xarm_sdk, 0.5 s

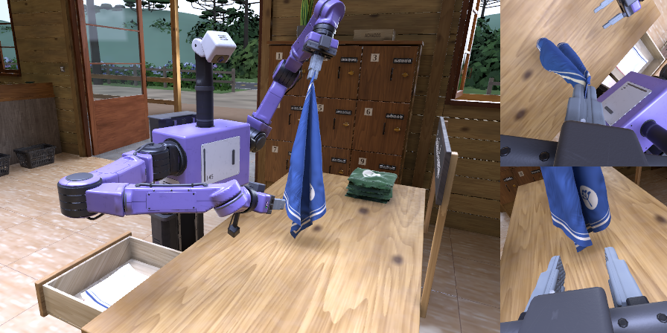R 425 -113 1035, -3 94 -34, 100 3 0, 50. L 399 120 1373, 0 -38 -93, -69 -67 27, 2. Base. Camera 935 -878 1414, -58 76 -29, 79 62 2
right.set_servo_cartesian([425.2, -113.3, 1034.9, 179.8, -70.0, 91.8])
right.set_gripper_position(452)
left.set_servo_cartesian([399.5, 120.2, 1373.3, 163.6, -15.2, -41.3])
left.set_gripper_position(16)
base.move(0.0, 0.0, 0.0)

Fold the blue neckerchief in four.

right.set_servo_cartesian([425.4, -113.0, 1035.2, 179.9, -70.0, 91.8])
left.set_servo_cartesian([400.0, 119.9, 1377.2, 159.6, -9.0, -22.6])
left.set_gripper_position(1)
